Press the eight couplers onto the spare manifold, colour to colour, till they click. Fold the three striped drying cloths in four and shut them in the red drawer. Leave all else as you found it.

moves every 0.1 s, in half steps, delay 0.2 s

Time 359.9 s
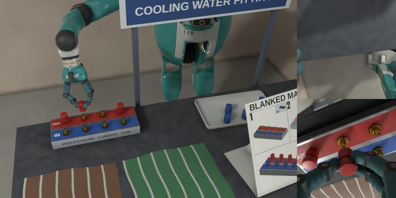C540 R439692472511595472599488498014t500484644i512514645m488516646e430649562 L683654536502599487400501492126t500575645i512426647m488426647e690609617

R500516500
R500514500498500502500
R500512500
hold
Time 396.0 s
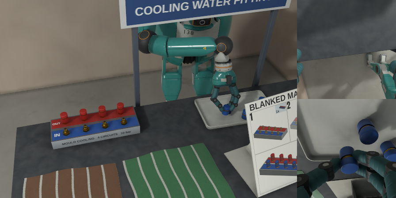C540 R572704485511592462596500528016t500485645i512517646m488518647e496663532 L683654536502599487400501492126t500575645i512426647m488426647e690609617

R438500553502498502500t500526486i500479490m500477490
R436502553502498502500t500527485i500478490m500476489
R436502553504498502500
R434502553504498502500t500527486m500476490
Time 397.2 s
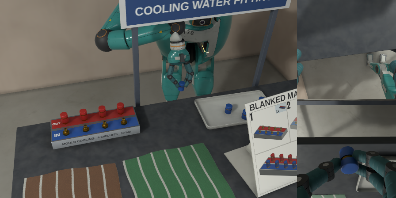C540 R530703519510595470595500531015t500485645i512517646m488518646e453668548 L683654536502599487400501492126t500575645i512426647m488426647e690609617

R422496528512510505500t500522490i500482493m500480492
R422496526512508503500t500519492i500485494m500482493
R422496520512508503500
R421496510510506503500
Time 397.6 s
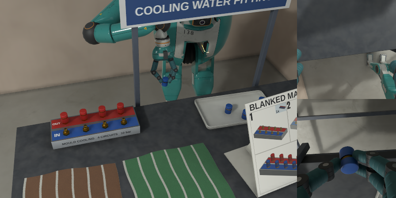C540 R513703525506597477597499524015t500485645i512517646m488518646e439664557 L683654536502599487400501492126t500575645i512426647m488426647e690609617

R420494500
R419492490
R419492484
R419492480
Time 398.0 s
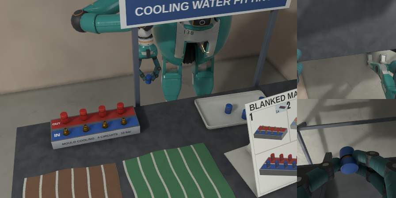C540 R495701526505598481598499521016t500485645i512517646m488518646e426655570 L683654536502599487400501492126t500575645i512426647m488426647e690609617

R419492478
R421492478
R421492478e481462543
R424490472 Le498498500
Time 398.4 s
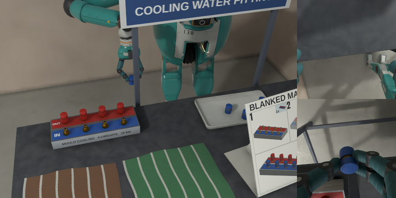C540 R478700521505598481598500521016t500485645i512517646m488518646e419644582 L683654536502599487400501492126t500575645i512426647m488426647e690609617

R431488463496500500500
R435484453492498499500
R440486447492498499500
R444484444492498499500
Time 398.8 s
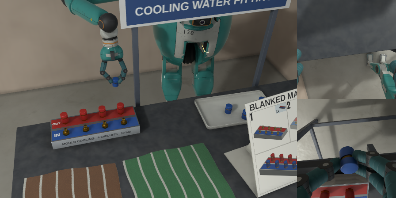C540 R462697513505598479598500522016t500485645i512517646m488518646e417639587 L683654536502599487400501492126t500575645i512426647m488426647e690609617

R448484444492496499500
R448486448492504497500
R448486452494518496500
R449488456496528494500
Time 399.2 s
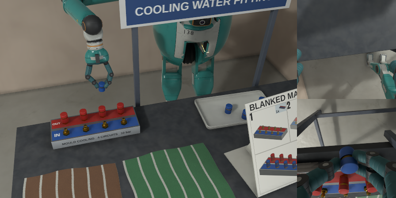C540 R450694501507596473597499522016t500485645i512517646m488518646e417640586 L683654536502599487400501492126t500575645i512426647m488426647e690609617

R451490458498530494500
R451492458498530494500
R451492460498532494500
R453492460498532494500
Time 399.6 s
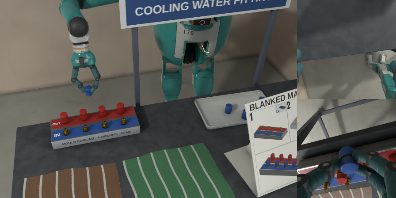C540 R439692492505595471600495501015t500485645i512517646m488518646e419643581 L683654536502599487400501492126t500575645i512426647m488426647e690609617

R455492456498530494500
R462494449498524494500
R471496440498516496500t500520491i500483493m500481493
R481498430500508500500
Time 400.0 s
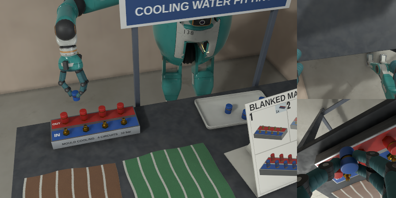C540 R429690482504595469597489480015t500485645i512517646m488518646e422645574 L683654536502599487400501492126t500575645i512426647m488426647e690609617

R492500421500504502500t500523489i500481492m500479492
R500504418t500526487i500479490m500477490
R502506420t500527486i500478490m500476490
R502506428498500500500m500476489
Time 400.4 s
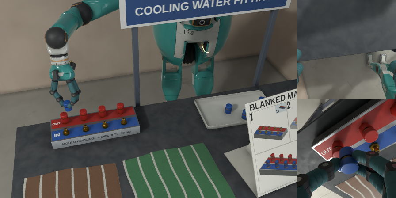C540 R426690466503595469596489476015t500485645i512516646m488518646e434647557 L683654536502599487400501492126t500575645i512426647m488426647e690609617

R502508442i500479490
R501508460
R500504480
R500500494500500502500
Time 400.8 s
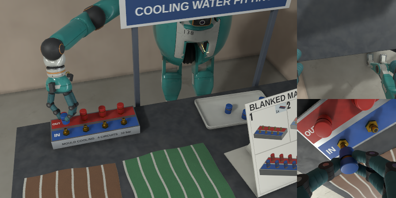C540 R427692453504595469596488476015t500485645i512516646m488517646e450642542 L683654536502599487400501492126t500575645i512426647m488426647e690609617

Rt500523489i500482492m500479491
Rt500519492i500485494m500483493
hold
hold
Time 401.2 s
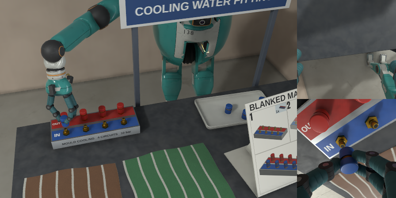C540 R427692453503595469596489476015t500484645i512516646m488517646e451641541 L683654536502599487400501492126t500575645i512426647m488426647e690609617

R498502500
R496508502498500502500
R494512502496500504500
R492516503494500504500
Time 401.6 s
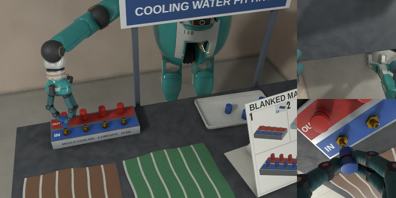C540 R426693453502595468597490476015t500484645i512516646m488517646e451642541 L683654536502599487400501492126t500575645i512426647m488426647e690609617

R496514502
R498510500
R502504498
R502502500
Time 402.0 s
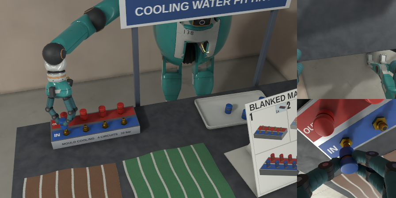C540 R425695453501594466597490476015t500484645i512516646m488517646e447645544 L683654536502599487400501492126t500575645i512426647m488426647e690609617

hold
hold
hold
hold
R500502500
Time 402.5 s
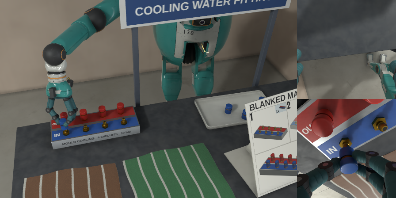C540 R425696453501594466597490476015t500484645i512516646m488517646e447645544 L683654536502599487400501492126t500575645i512426647m488426647e690609617

R500506500
R500510500
R500508500
R500506500
R502508500
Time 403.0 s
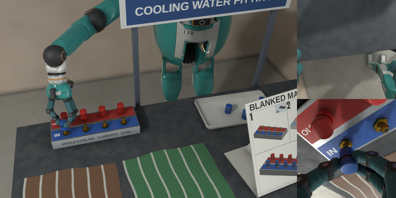C540 R425697453501594466597491476015t500484645i512516646m488517646e447646544 L683654536502599487400501492126t500575645i512426647m488426647e690609617

R502508500
R500508500
R500508500
R500508500
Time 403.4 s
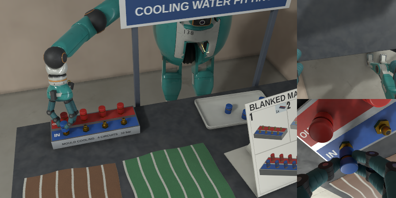C540 R425699453501594466597491476015t500484645i512516646m488517646e447647544 L683654536502599487400501492126t500575645i512426647m488426647e690609617

hold
hold
hold
R500504500
R500508500
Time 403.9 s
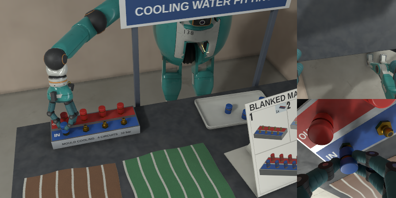C540 R425700453501594466597490476015t500484645i512516646m488517646e447648544 L683654536502599487400501492126t500575645i512426647m488426647e690609617

R500512500
R500514500
R500516502
R498520502t500522490i500484493m500480492
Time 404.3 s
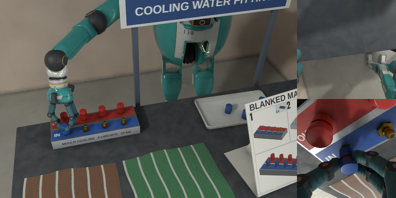C540 R426702453501594465597490476015t500484645i512516646m488518646e448648544 L683654536502599487400501492126t500575645i512426647m488426647e690609617

R498520500t500524488i500481492m500478490
R498522500t500526486i500479491m500475489
R498524500
R498524500t500527485i500480491m500477490
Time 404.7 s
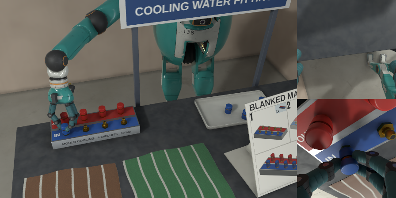C540 R426702453501594465597490476014t500485645i512516645m488518646e448649544 L683654537502599487400501492126t500575645i512426647m488426647e690608617

hold
R500526500
hold
R500524500
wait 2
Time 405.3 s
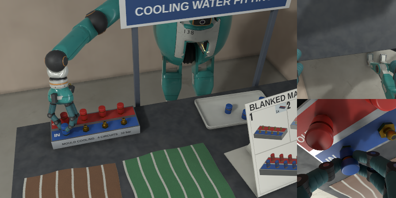C540 R425702453501593464597490476014t500486644i512517645m488519646e448649544 L683654537502599487400501492126t500575645i512426647m488426647e690609617

R500506498502500500500
R500508500
R500506500502500500500
R500502500
R500498500
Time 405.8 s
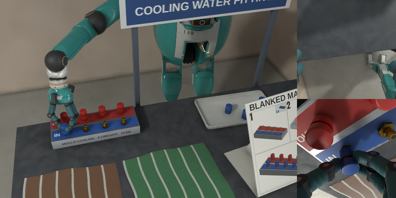C540 R425702453501594465597490476014t500486644i512517645m488519646e447649545 L683654536502599487400501492126t500575645i512426647m488426647e690609617

R500496500
Rt500522489i500483494m500480493
Rt500520491i500485495m500482494
Rt500523488i500482493m500479492
Rt500526486i500480492m500477491
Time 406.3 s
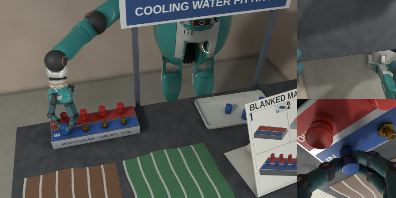C540 R425702453501594466597490476015t500486645i512517646m488518647e447648544 L683653536502599487400501492126t500575645i512426647m488426647e690609617

Rt500528485i500479492m500476490
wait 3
R500500500
hold
hold
Rt500517492i500487495m500485495
Rt500503499i500498499m500497499
Rt500499500i500501500m500501500
Rt500498500i500502500m500502500
Rt500497500i500503500m500503500
Rt500493500i500506500m500506500
Rt500490500i500509500m500508500
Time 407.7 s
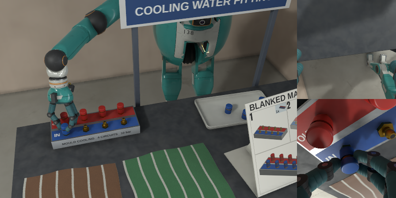C540 R425701453501594465597490476020t500483645i512519646m488521647e448648544 L683653536502599487400501492126t500575645i512426647m488426647e690609617

Ri500508500m500504500
Ri500503500
hold
hold
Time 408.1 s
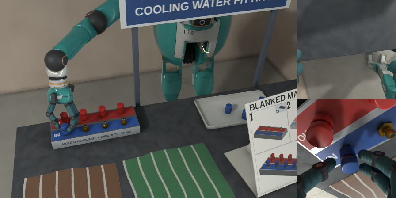C540 R425701453501594465597491476037t500474645i512528646m488527647e448648544 L683654536502599487400501492126t500575645i512426647m488426647e690609617

hold
R500482502
R500462504
R499450516
R498454532
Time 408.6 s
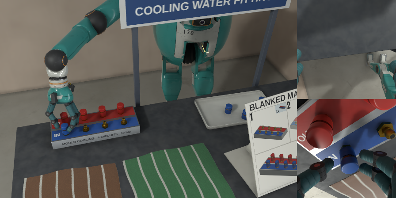C540 R425699453501594466597491476037t500473645i512527646m488527647e446647545 L683654536502599487400501492126t500575645i512426647m488426647e690609617

R496470552
R499486568
R502496580
R506500583
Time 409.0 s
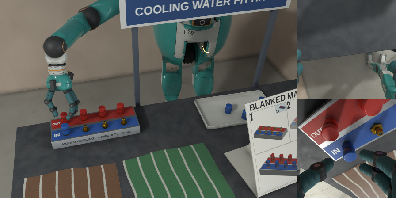C540 R425691462500594466597491476037t500473645i512527646m488527647e434648557 L683654536502599487400501492126t500575645i512426647m488426647e690609617

R512504579502496500500
R521504572502490500500
R533504561502482502500
R542504551504474504500e479480538
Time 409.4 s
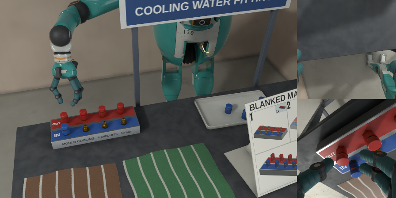C540 R427691479500594466597491478037t500473645i512527646m488527647e423648574 L683654536502599487400501492126t500575645i512426647m488426647e690609617

R549504546506470504500 Le500502500
R551506544506468504500
R551504542504468504500
R551506544504468506500
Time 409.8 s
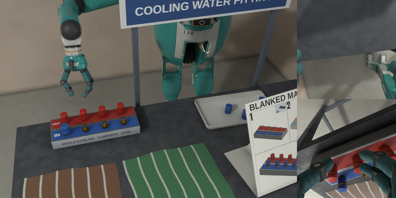C540 R437692490504595469600495497037t500473645i512527646m488527647e419644582 L683654536502599487400501492126t500575645i512426647m488426647e690609617

R553506544506470506500
R553508546506474504500
R552510552506486502500
R554514556508498503500
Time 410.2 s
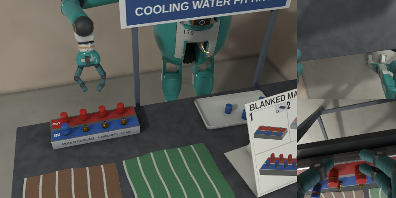C540 R448693500506596473598500519037t500473645i512527646m488527647e417642586 L683654536502599487400501492126t500575645i512426647m488426647e690609617

R556516558510504501500
R556516556510504501500
R560516551508502501500
R567514543506502500500
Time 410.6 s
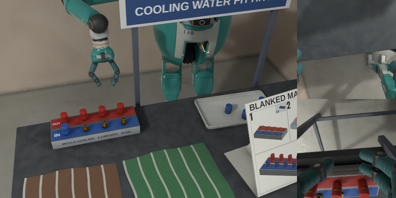C540 R460696512505597478598500521037t500473645i512527646m488527647e417640587 L683654536502599487400501492126t500575645i512426647m488426647e690609617

R574510534
R576508526
R581508522
R583508520
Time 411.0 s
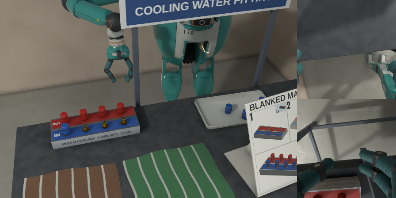C540 R475699521504598481598500520037t500473645i512527646m488527647e419647582 L683654536502599487400501492126t500575645i512426647m488426647e690609617

R581508520
R581508518
R581508512
R582508506498498500500
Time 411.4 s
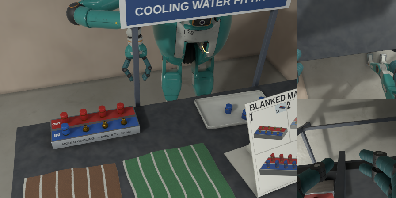C540 R493701525504598481598500520037t500472645i512527646m488527647e427657569 L683654536502599487400501492126t500575645i512426647m488426647e690609617

R581506496494496500500
R579504486490492497500
R578504478490490495500
R578504472490490495500e554504452
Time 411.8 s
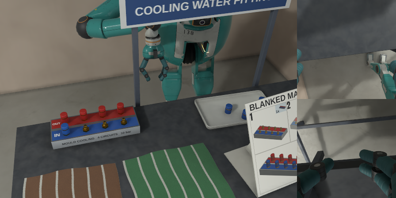C540 R511702526505598478597500523037t500473645i512527646m488527647e440665556 L683654536502599487400501492126t500575645i512426647m488426647e690609617

R579504470488490497500e556496452
R577502470488490497500
R579502470490490495500
R577500466492490495500
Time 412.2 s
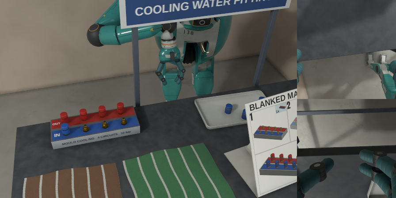C540 R528703519509595471595500530037t500473645i512527646m488527647e453666546 L683654536502599487400501492126t500575645i512426647m488426647e690609617

R575500464494488498500
R575500462496486498500
R575500462498486498500
R573500462498486498500
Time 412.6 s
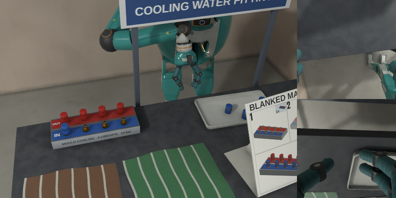C540 R545703512513594468593500538037t500473645i512527646m488527647e467667539 L683654536502599487400501492126t500575645i512426647m488426647e690609617

R575500462496486498500
R575500462496486498500
R575500464498486498500
R571500463498488498500
